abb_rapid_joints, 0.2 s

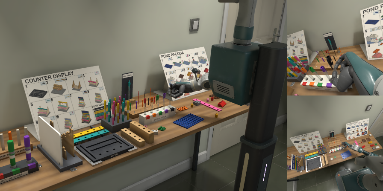R joints 9 48 -34 120 29 -33 81, 490 -53 114, 17 79 -59, 98 -18 4, 1, tips 17 34 106, 19 56 108, 7 44 64, -10 43 57, -22 42 52. Torso joints 710. Base. Camera -709 1152 785, 71 -60 -37, -64 -77 4
MoveAbsJ [9.4,47.7,-34.5,120.1,29.1,-33.3,80.9], vmax, fine, tool0;
g_MoveTo 0.7;
Set_thumb [17.3,34.5,106.1];
Set_index [18.9,56.0,107.9];
Set_middle [6.7,44.4,63.8];
Set_ring [-10.2,42.8,56.7];
Set_little [-22.2,41.9,51.9];
Set_torso [709.9];
Set_base [0.0,0.0,0.0];

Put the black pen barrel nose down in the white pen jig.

MoveAbsJ [8.9,47.1,-35.0,119.0,28.4,-32.8,80.3], vmax, fine, tool0;
g_MoveTo 0.0;
Set_thumb [17.6,37.6,104.8];
Set_index [19.5,51.7,105.3];
Set_middle [6.7,44.4,63.9];
Set_ring [-10.4,42.1,56.5];
Set_little [-21.1,41.0,51.6];
